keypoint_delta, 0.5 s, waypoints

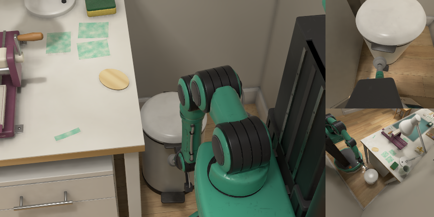R 45 1560 1129, -17 80 58, 96 1 28, 40. Camera 1880, 0 75 66, 100 0 0

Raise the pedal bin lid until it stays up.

R501470526498500498498500498
